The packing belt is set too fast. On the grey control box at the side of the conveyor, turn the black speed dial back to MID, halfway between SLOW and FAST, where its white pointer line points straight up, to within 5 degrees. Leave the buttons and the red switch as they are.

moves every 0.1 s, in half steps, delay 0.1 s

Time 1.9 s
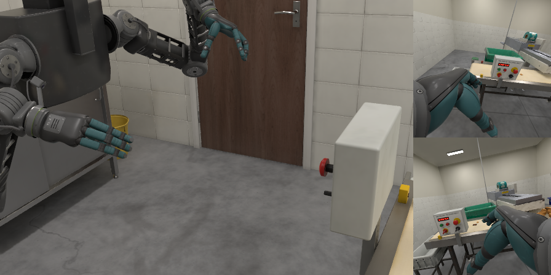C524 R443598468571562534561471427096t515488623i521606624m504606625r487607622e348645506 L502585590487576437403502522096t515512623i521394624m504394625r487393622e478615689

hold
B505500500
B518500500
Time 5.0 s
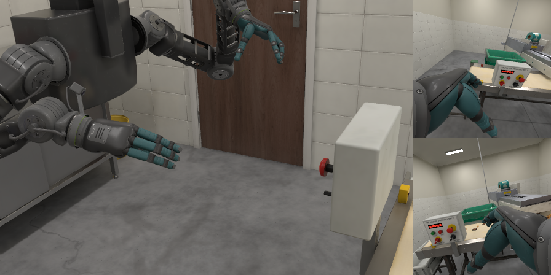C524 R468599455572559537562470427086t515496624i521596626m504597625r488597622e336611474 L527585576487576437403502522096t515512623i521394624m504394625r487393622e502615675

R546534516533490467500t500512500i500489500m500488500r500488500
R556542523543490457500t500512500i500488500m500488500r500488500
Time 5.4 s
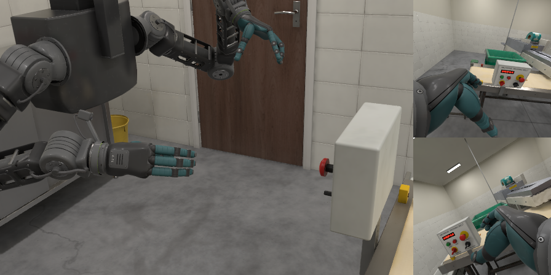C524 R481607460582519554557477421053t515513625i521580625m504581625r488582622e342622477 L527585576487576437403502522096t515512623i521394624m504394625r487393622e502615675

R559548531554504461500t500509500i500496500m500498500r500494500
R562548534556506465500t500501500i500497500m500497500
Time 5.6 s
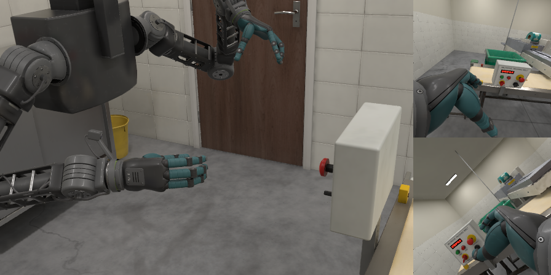C524 R485609462584502555554483418050t515515625i521579625m504580625r488579622e349634485 L527585576487576437403502522096t515512623i521394624m504394625r487393622e502615675

R561548537558510468500t500503500i500496500m500496500r500496500
R562546539560514474500t501510498i500493499m500495499r500498500
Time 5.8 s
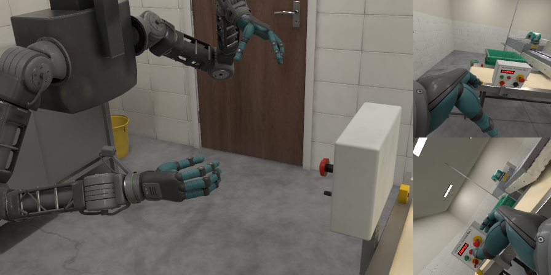C524 R492614466584480550550495413046t515516625i521576625m504578625r488577622e359645498 L527585576487576437403502522096t515512623i521394624m504394625r487393622e502615675

R562546539561516478500t500502500i500499500m500498500
R562544539562518483500e558528560
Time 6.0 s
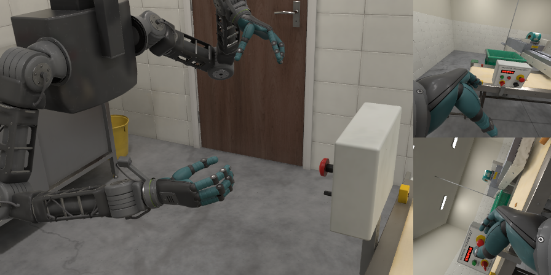C524 R501619471585460535544515411039t515521624i521574625m504576625r488576622e367651508 L527585576487576437403502522096t515512623i521394624m504394625r487393622e502615675

R565542539561522488500e545510514
R566542536560524494500e549504499
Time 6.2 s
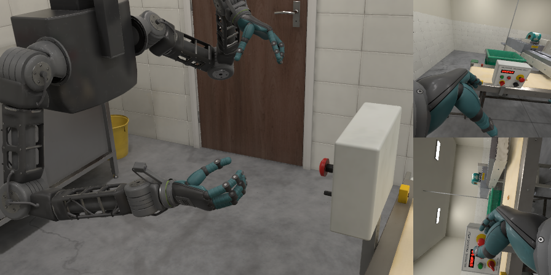C524 R508623475585450518537533413042t515519624i521575625m504576625r488576622e372652511 L527585576487576437403502522096t515512623i521394624m504394625r487393622e502615675

R566542534562526500500
R570538536561526506500e579504510
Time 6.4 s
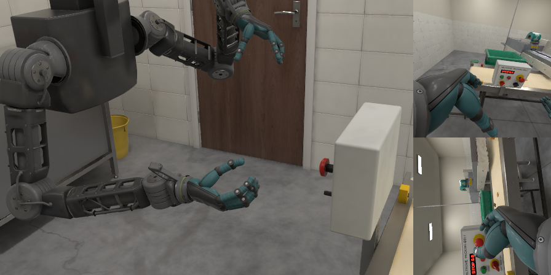C524 R513626477586448503532547418042t515519625i521575625m504576625r488576622e379653513 L527585576487576437403502522096t515512623i521394624m504394625r487393622e502615675

R576536534559526514500e590494492
R578530525555528522500e608482482
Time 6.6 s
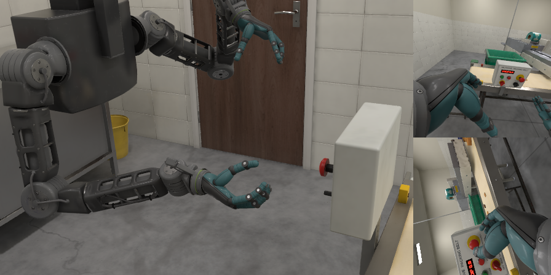C524 R521630480587453484522566428042t515519625i521575625m504576625r488576622e388653512 L527585576487576437403502522096t515512623i521394624m504394625r487393622e502615675

R580526519552528531500e622472484
R579522514544526537500e628466504
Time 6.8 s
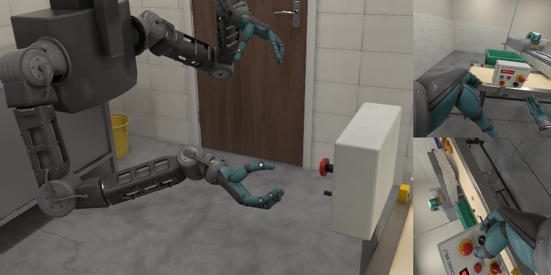C524 R529634481588467467507580440042t515519625i521575625m504576625r488576622e401650511 L527585576487576437403502522096t515512623i521394624m504394625r487393622e502615675

R572516507532524541500e624460524
R555510505522518538500e602458525
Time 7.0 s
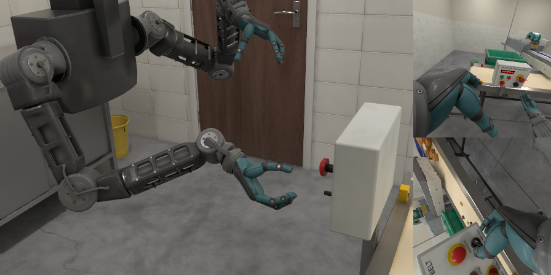C524 R537636482589485456490586451042t515519625i521575625m504576625r488576622e414646513 L527585576487576437403502522096t515512623i521394624m504394625r487393622e502615675

R534506500513512528500e569464510
R518502497506506515500e538476498
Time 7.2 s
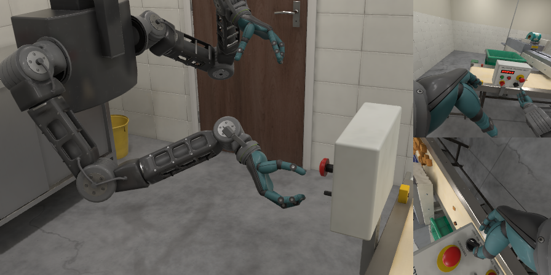C524 R542637482587497452479587456042t515519625i521575625m504576625r488576622e422642514 L527585576487576437403502522096t515512623i521394624m504394625r487393622e502615675

hold
R500500500501500502500
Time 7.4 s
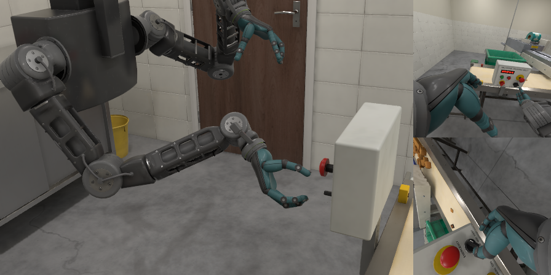C524 R542637482587500451476587457042t515519625i521575625m504576625r488576622e424641514 L527585576487576437403502522096t515512623i521394624m504394625r487393622e502615675

hold
R500500500
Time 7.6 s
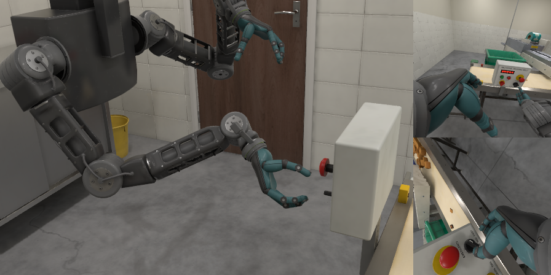C524 R542638482587500451476587457042t515519625i521575625m504576625r488576622e424641514 L527585576487576437403502522096t515512623i521394624m504394625r487393622e502615675

R505500496t500510500i500489500m500489500r500489500
R513502491t500512500i500488500m500488500r500488500e512490489
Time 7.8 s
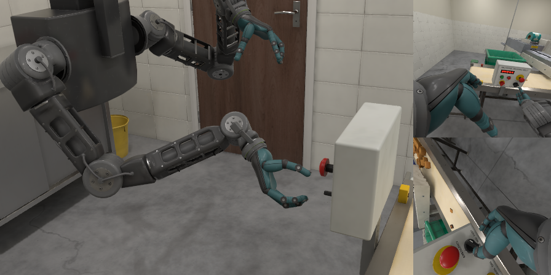C524 R543638482587500451476587457038t515521625i521573626m504573626r488574622e424641514 L527585576487576437403502522096t515512623i521394624m504394625r487393622e502615675

R526504484t500508500i500492500m500492500r500492500e520480476
R537506476498502501500t500506499i500497499m500498499r500495500e530472473
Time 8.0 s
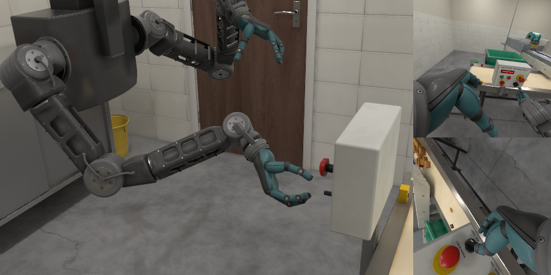C524 R545638480587500451476587457021t515529625i521565626m504565626r488565622e426639512 L527585576487576437403502522096t515512623i521394624m504394625r487393622e502615675

R539506472t500502500i500498500m500497500e533472484
R534504478t500504498i500496499m500498499e528474487
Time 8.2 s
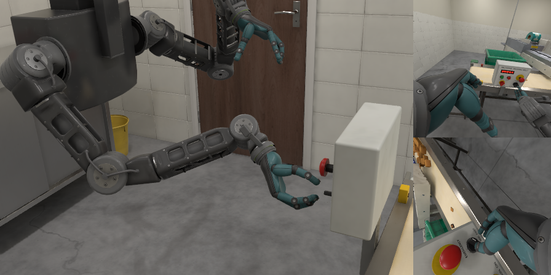C524 R550639476586500450475587457018t515531624i521563625m504564625r488563622e429636510 L527585576487576437403502522096t515512623i521394624m504394625r487393622e502615675

R525502487t501511497i500493498m500496499e521478488
R517500490t500502500i500499500m500499500e513484491
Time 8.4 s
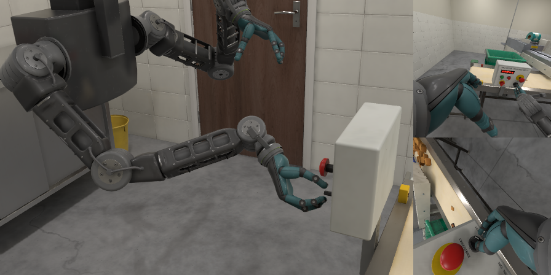C524 R552639476587500450475587457012t515534623i521560624m504562624r488563622e432633508 L527585576487576437403502522096t515512623i521394624m504394625r487393622e502615675

R510500493t500506499i500498500m500498500
Rt501508497i500497499m500498499r500496500
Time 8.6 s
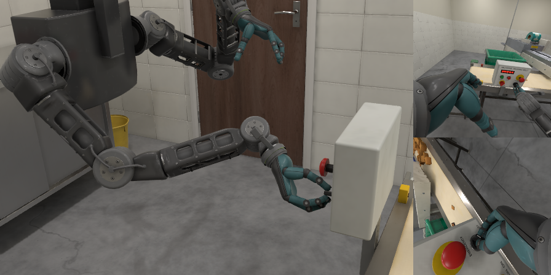C524 R554639475587500450475587457011t515535623i521560625m504562625r488563622e433632508 L527585576487576437403502522096t515512623i521394624m504394625r487393622e502615675

Rt500495501i500502500m500501500r500500499
Ri500503501m500497501r500495500
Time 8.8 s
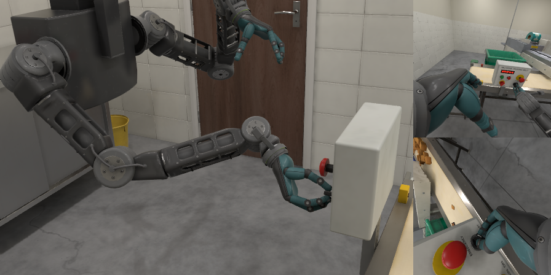C524 R554639475587500450475587457009t516536623i521559624m504561624r488560622e433632508 L527585576487576437403502522096t515512623i521394624m504394625r487393622e502615675

Ri500504501r500495500
Rt500498501m500496501
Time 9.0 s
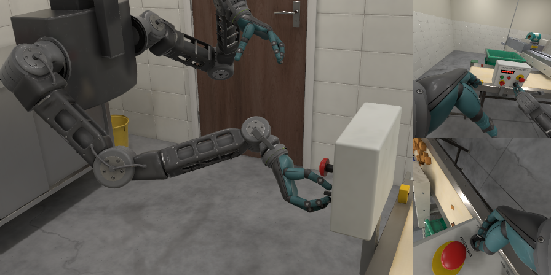C524 R553639475587500450475587457015t515531624i521562625m504559625r487558622e433632508 L527585576487576437403502522096t515512623i521394624m504394625r487393622e502615675

Rm500495500r500494500
Rm500494500r500495500
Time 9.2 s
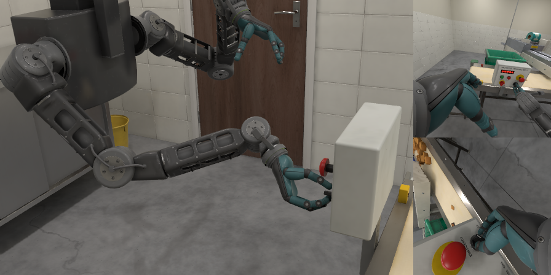C524 R553639475587500450475587457015t515531625i521563625m504557626r487555622e433632508 L527585576487576437403502522096t515512623i521394624m504394625r487393622e502615675

Rt500504499i500499500m500498499r500500499
Rt501512497i500495499m500497498r500502499
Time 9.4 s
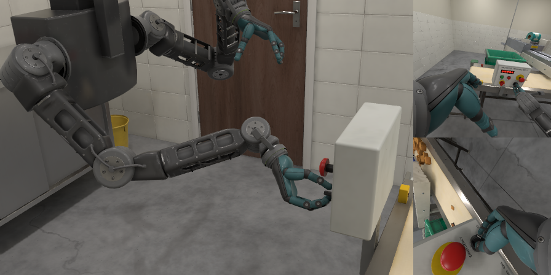C524 R553639475587500450475587457012t515533624i521563625m504556626r487554621e433632508 L527585576487576437403502522096t515512623i521394624m504394625r487393622e502615675

Rt501518494i499491497m500496496r500502500
Rt501517494i499491497m500494497
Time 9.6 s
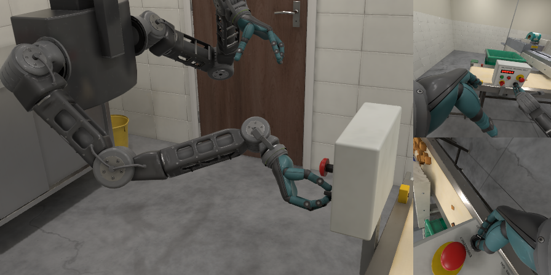C524 R554639475587500450475587457007t516536623i521558624m504557626r487555621e433632508 L527585576487576437403502522096t515512623i521394624m504394625r487393622e502615675

Rt501516494i500493498m501491496r500497500
R499502498498500501500t502515495
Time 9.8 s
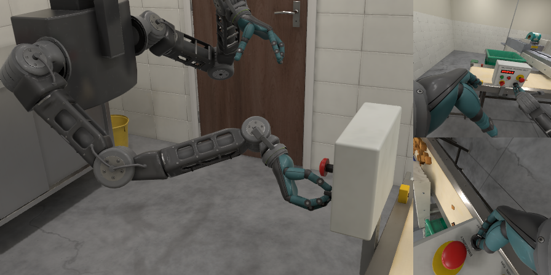C524 R554639475587500450475587457006t515537623i520557624m504557626r487555622e433632508 L527585576487576437403502522096t515512623i521394624m504394625r487393622e502615675

R500502500494500505500r501497499
R500500500483500510500
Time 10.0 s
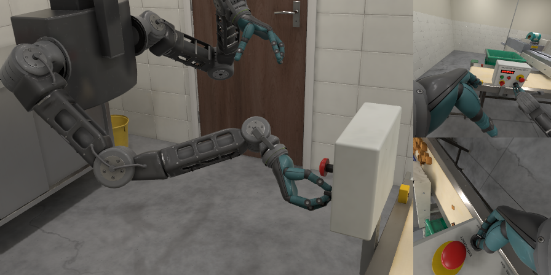C524 R554639475587500450473584454005t516537623i521557624m504556625r488553622e433632508 L527585576487576437403502522096t515512623i521394624m504394625r487393622e502615675

R499500498465500520500t501516494r500499499
R499500498448500530500
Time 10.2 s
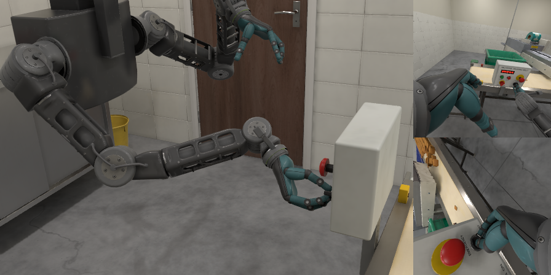C524 R554639475587500450466574441005t517537623i521558624m504555625r488552621e434631508 L527585576487576437403502522096t515512623i521394624m504394625r487393622e502615675

R499500498440500536500e518480494
R499500498437500536500t498515494i499492497m500495498r500499500
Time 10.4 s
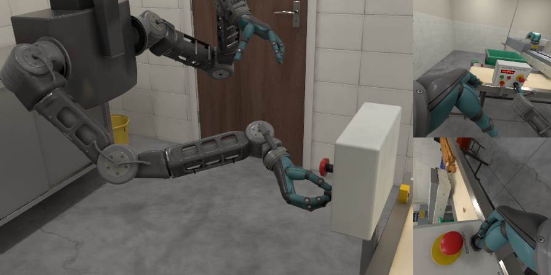C524 R554639475587500450458553427004t519537623i521559625m505553624r487552621e436629508 L527585576487576437403502522096t515512623i521394624m504394625r487393622e502615675

R499500498439500534500t496510497i500494498m500498500
R499500498439502534500i500494498
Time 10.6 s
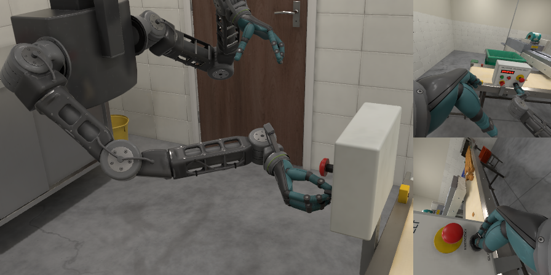C524 R554639475587500450453530417005t518536624i521559624m504554625r488551621e437627508 L527585576487576437403502522096t515512623i521394624m504394625r487393622e502615675

R499500498446502531500t496513496i500493498m500498499e513484498
R500500497455500527500t496516494i500492497m500497498
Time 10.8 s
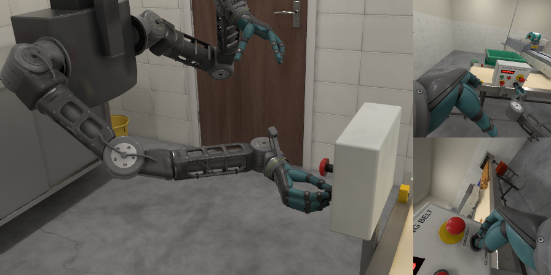C524 R554639475587500450450512414005t518536624i521559624m504554625r488551621e439626508 L527585576487576437403502522096t515512623i521394624m504394625r487393622e502615675

R500502497467500519500
R500502497479500512500
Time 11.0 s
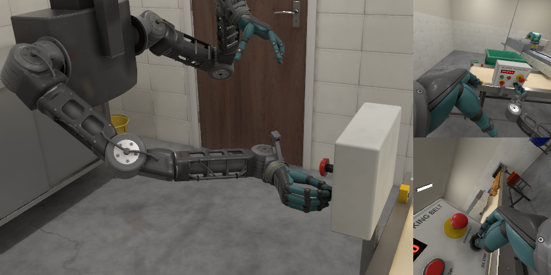C524 R554639475587500450450497413005t518536624i521558624m504554625r488551621e439625508 L527585576487576437403502522096t515512623i521394624m504394625r487393622e502615675

hold
R498502497498500501500
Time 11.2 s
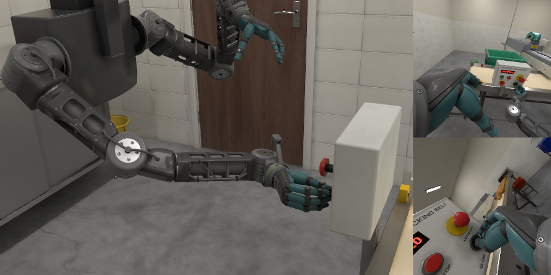C524 R554639475587500450450492414005t518537624i521558624m504554625r488551621e440625508 L527585576487576437403502522096t515512623i521394624m504394625r487393622e502615675

hold
hold
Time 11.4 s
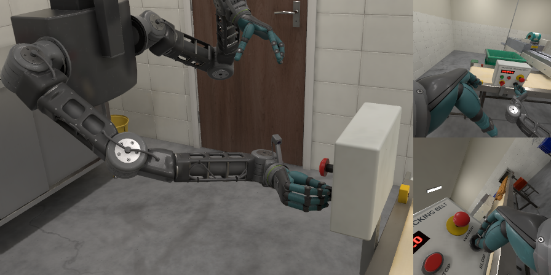C524 R554639475587500450450492414005t518537624i521558624m504554625r488551621e440625508 L527585576487576437403502522096t515512623i521394624m504394625r487393622e502615675

R499502496495500504500
R499502496489500508500t495516494
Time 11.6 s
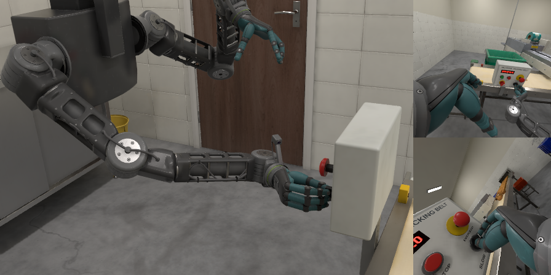C524 R554639475587500450451488414005t518537624i521558624m504554625r488551621e440625508 L527585576487576437403502522096t515512623i521394624m504394625r487393622e502615675

R498502497481500511500
R499502496478500514500
